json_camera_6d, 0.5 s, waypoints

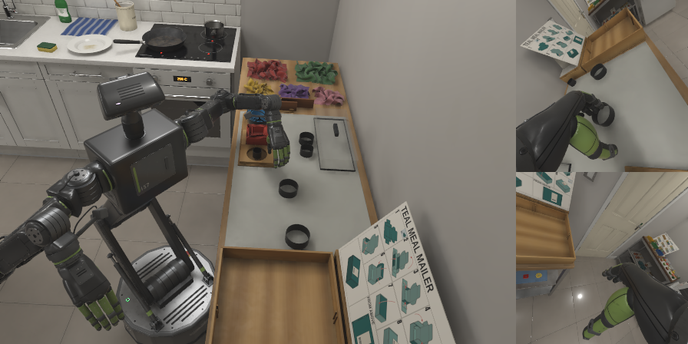R -357 299 869, -5 72 69, 73 49 -47, 96, tips 15 -12 123, 21 106 124, 4 106 125, -13 107 122, -28 104 102. L 63 -57 1528, -4 73 69, -32 -66 68, 73, tips 15 -3 124, 21 -91 126, 4 -91 126, -12 -92 121, -28 -90 108. Base. Camera 1140, 5 -72 -69
{"right": {"position": [-0.357, 0.299, 0.869], "rotation": [0.680, -0.484, 0.551, 0.732, 0.494, -0.469], "gripper": 0.096, "thumb": [0.015, -0.012, 0.123], "index": [0.021, 0.106, 0.124], "middle": [0.004, 0.106, 0.125], "ring": [-0.013, 0.107, 0.122], "little": [-0.028, 0.104, 0.102]}, "left": {"position": [0.063, -0.057, 1.528], "rotation": [-0.947, 0.191, -0.257, -0.318, -0.659, 0.682], "gripper": 0.073, "thumb": [0.015, -0.003, 0.124], "index": [0.021, -0.091, 0.126], "middle": [0.004, -0.091, 0.126], "ring": [-0.012, -0.092, 0.121], "little": [-0.028, -0.090, 0.108]}, "base": [0.000, 0.000, 0.000]}

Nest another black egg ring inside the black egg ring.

{"right": {"position": [-0.357, 0.298, 0.870], "rotation": [0.679, -0.484, 0.552, 0.732, 0.494, -0.469], "gripper": 0.096, "thumb": [0.015, -0.012, 0.123], "index": [0.021, 0.106, 0.124], "middle": [0.004, 0.106, 0.125], "ring": [-0.013, 0.107, 0.122], "little": [-0.028, 0.104, 0.102]}, "left": {"position": [0.063, -0.057, 1.529], "rotation": [-0.948, 0.201, -0.248, -0.318, -0.654, 0.687], "gripper": 0.074, "thumb": [0.015, -0.002, 0.124], "index": [0.021, -0.092, 0.126], "middle": [0.004, -0.092, 0.126], "ring": [-0.012, -0.092, 0.121], "little": [-0.027, -0.091, 0.108]}, "base": [-0.003, -0.001, -0.232]}
